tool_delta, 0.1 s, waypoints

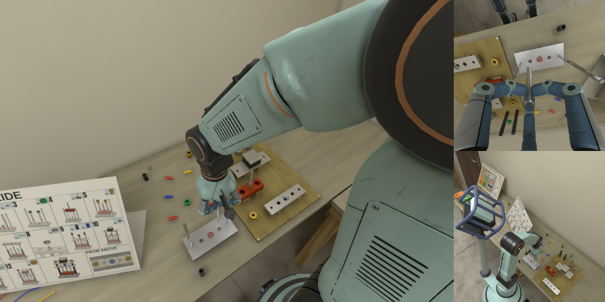R -26 532 284, 1 100 0, -99 1 15, 7, tips 0 -12 132, 10 6 132, -9 5 132. Base. Camera 696, 0 74 67, 100 0 0

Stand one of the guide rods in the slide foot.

R505500540500501500493t500509494i487492490m512494490 B500500500
